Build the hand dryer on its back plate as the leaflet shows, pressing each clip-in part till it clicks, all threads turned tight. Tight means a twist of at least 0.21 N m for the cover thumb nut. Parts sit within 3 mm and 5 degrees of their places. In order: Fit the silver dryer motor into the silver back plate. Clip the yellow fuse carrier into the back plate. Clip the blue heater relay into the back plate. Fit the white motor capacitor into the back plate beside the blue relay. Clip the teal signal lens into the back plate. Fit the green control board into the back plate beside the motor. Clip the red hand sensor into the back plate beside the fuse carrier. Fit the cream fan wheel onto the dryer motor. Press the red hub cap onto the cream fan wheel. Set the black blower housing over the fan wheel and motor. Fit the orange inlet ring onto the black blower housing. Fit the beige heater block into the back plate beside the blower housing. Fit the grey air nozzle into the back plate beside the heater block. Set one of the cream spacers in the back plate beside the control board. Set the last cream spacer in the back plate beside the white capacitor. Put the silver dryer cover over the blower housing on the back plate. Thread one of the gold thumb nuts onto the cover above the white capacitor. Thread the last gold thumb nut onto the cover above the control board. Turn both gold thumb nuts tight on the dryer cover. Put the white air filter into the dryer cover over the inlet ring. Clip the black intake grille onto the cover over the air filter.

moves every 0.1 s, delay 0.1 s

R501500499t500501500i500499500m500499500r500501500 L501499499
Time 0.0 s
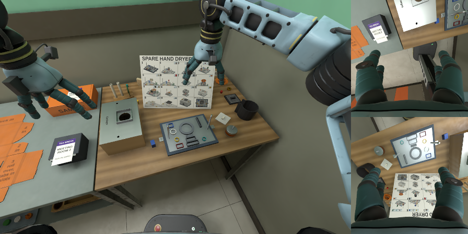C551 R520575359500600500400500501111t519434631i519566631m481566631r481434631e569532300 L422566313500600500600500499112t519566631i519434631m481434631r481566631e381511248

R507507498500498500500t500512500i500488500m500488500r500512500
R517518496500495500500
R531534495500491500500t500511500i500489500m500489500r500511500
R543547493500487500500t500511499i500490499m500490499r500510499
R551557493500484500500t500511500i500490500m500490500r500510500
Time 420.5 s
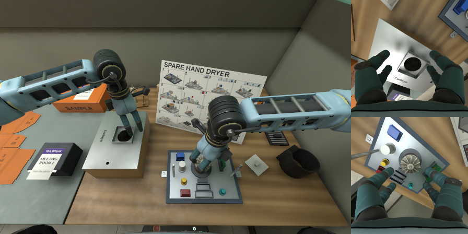C551 R521610298500600500581500558060t519462631i519538631m481538631r481462631e596547290 L453601330500600500550500413078t519548631i519453631m481452631r481548631e390552288

R510492507500510500500t500511500i500490500m500489500r500511500
R522484516500522500500t500512499i500483498m500483498r500517498
R538474527500537500500t500504500i500496500m500496500r500504500
R547468535500546500500t500501500i500498500m500497500r500502500
R554464540500553500500t500518496i500475492m500475492r500525492
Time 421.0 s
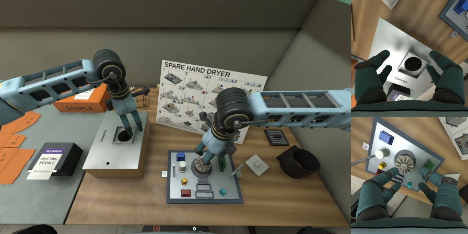C551 R528605303500600500593500536041t519471630i519528630m481528631r481472630e604545283 L454601330500600500550500413078t519548631i519453631m481452631r481548631e390552288

R556462542500555500500t500502501i500499501m500499501r500501501
R557461542500556499500t500513497i500480494m500480494r500520494
R557460542500557499500t500492502i500511503m500512503r500488503e512489481
R557460543500557499500r500490502e507488487
R557460543500557499500i500513503
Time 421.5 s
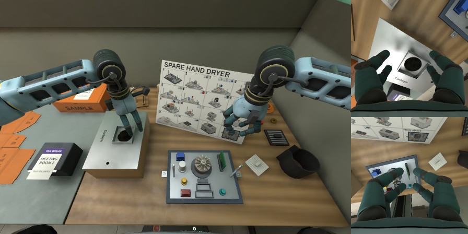C551 R550590320499600500593501462022t519479630i519517629m481517629r481482629e611542273 L454601330500600500550500413078t519548631i519453631m481452631r481548631e390552288

R557461543500557499500
R557461542500557499500
R556461542501557498500
R555462542501556498500
R551468539501552498500
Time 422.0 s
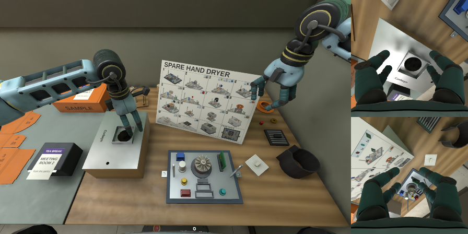C551 R573575337499600499539500408038t519473631i519527631m481527631r481473631e610538274 L454601330500600500550500413078t519548631i519453631m481452631r481548631e390552288

R545479534500546499500
R537501528500538499500
R530524523501531499500e494503509
R525548519501525499500
R523565517501522499500
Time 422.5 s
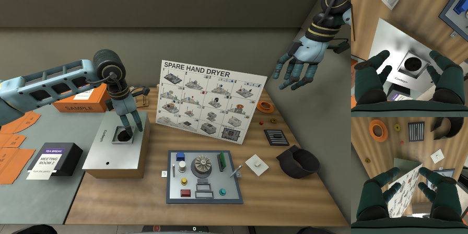C551 R589573350499600499483499401038t519473631i519527631m481527631r481473631e606537278 L454601330500600500550500413078t519548631i519453631m481452631r481548631e390552288

R521574515501521499500
R520578514501520499500
R517580512501517499500
R513581509501514499500
R509579506500510499500
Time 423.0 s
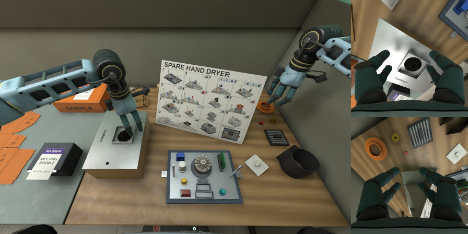C551 R597602356499600500457499410038t519473631i519527631m481527631r481473631e606547280 L454601330500600500550500413078t519548631i519453631m481452631r481548631e390552288

R506575504501507499500
R503562502501504499500
R501547501
R500529500501501499500
hold
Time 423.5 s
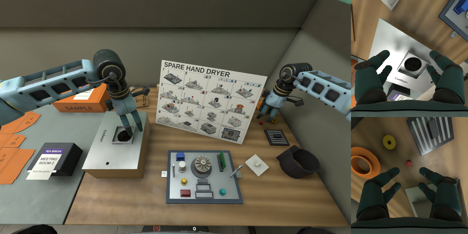C551 R600627358500600500450500414038t519473631i519527631m481527631r481473631e603556283 L454601330500600500550500413078t519548631i519453631m481452631r481548631e390552288

hold
hold
hold
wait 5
R499507499
R499516500500501501500
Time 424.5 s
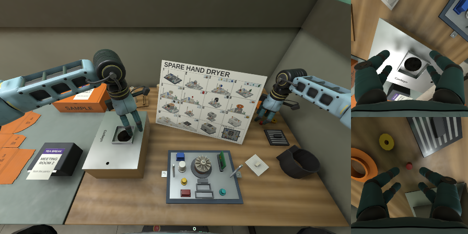C551 R600630358500600500449500414038t519473631i519527631m481527631r481473631e603557283 L454601330500600500550500413078t519548631i519453631m481452631r481548631e390552288

R498521500
R498520500
R498513500
hold
hold
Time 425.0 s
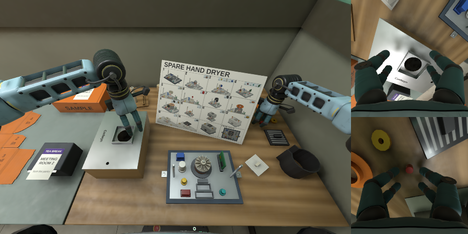C551 R600637359499600500449500414038t519473631i519527631m481527631r481473631e601560285 L454601330500600500550500413078t519548631i519453631m481452631r481548631e390552288

hold
hold
R500499499t500505500i500495500m500495500r500504500
hold
Ri500495500m500495500r500504500
R500499498t500504499i500494499m500494499r500506499
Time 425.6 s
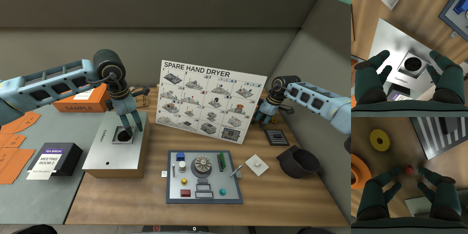C551 R600637359500600500449500414030t519477631i519524631m481524631r481475631e601560285 L454601330500600500550500413078t519548631i519453631m481452631r481548631e390552288

Rt500515495i500477491m500476491r500523492
Rt500505499i500492498m500491498r500508498
Rt500497501i500505501m500505501r500496501
Rt500492503i500511504r500489504
Rm500510503
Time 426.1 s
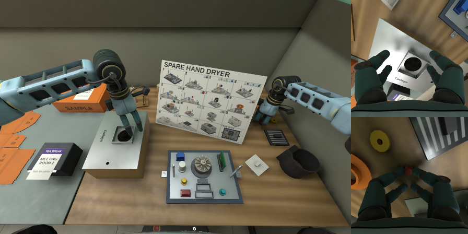C551 R600637359500600500449500414018t519482630i519516629m481515629r481484629e601560285 L454601330500600500550500413078t519548631i519453631m481452631r481548631e390552288

Rt500498500i500504501
Ri500501500
hold
Rt500504500i500494500m500495500r500505500
hold
Rt500504500m500495500r500505500
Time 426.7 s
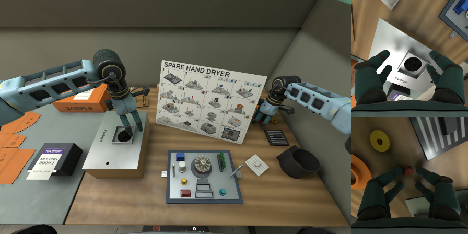C551 R600637359500600500449500414022t519481631i519519631m481518631r481482631e601560285 L454601330500600500550500413078t519548631i519453631m481452631r481548631e390552288

Rt500504500i500494500m500495500r500505500
Rt500504500i500494500m500495500r500505500
Rt500504500i500494500m500495500r500505500
Rt500504500m500496500r500504500
Rt500504499i500493497m500494498r500505498
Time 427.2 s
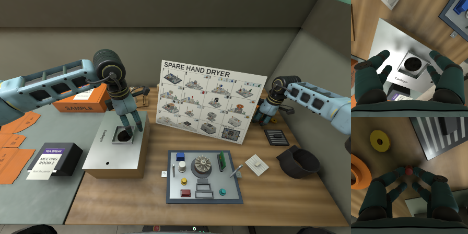C551 R600637359500600500449500414012t519485631i519513632m481512631r481488631e601560285 L454601330500600500550500413078t519548631i519453631m481452631r481548631e390552288

Rt500508496i500486493m500488494r500511494
Rt500512494i500479489m500483491r500516491
Ri500481491m500487493r500513493
Rt500513495i500481491m500488494r500512494
hold
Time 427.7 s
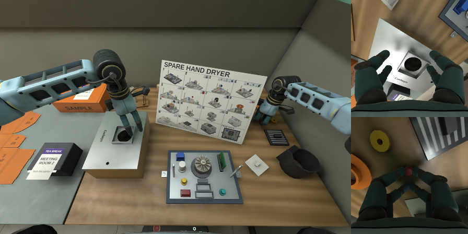C551 R600637359500600500449500414009t519486630i519512631m481505628r481494628e601560285 L454601330500600500550500413078t519548631i519453631m481452631r481548631e390552288

hold
R499486499
R499470499
R498450498e508478495
R497437497e509471493
R495428496e507469494
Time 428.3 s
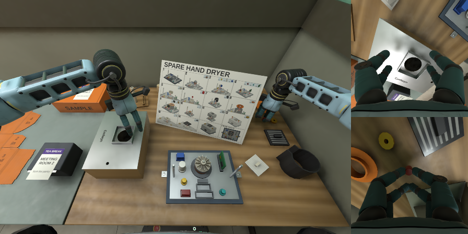C551 R599625358500600500449500414009t519486630i519512631m481505628r481494628e604554283 L454601330500600500550500413078t519548631i519453631m481452631r481548631e390552288

R494424496e505473494
R492423496e501474498
R490423495
R487424494
R484424492
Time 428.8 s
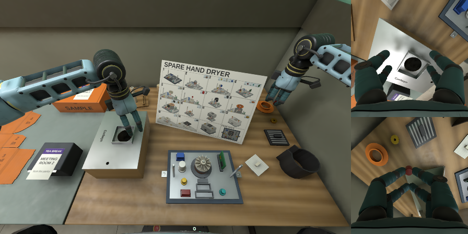C551 R596595357500600501449500414009t519486630i519512631m481505628r481494628e605543280 L454601330500600500550500413078t519548631i519453631m481452631r481548631e390551288

R482424491
R481426491
R478435490
R475448488
R468468486
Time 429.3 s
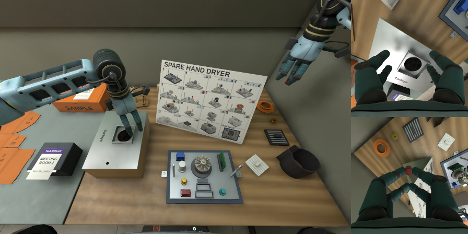C551 R589568354500600501449500414009t519486630i519512631m481505628r481494628e603534281 L454601330500600500550500413078t519548631i519453631m481452631r481548631e390551288

R464487484
R465501484
R471508486
R481508490
hold
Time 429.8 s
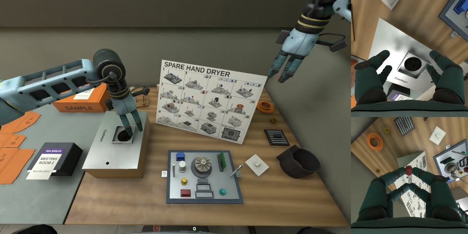C551 R577566349500600500449500414009t519486630i519512631m481505628r481494628e603534280 L454601330500600500550500413078t519548631i519453631m481452631r481548631e390551288

hold
hold
hold
B499501495
B494505482
B489511464
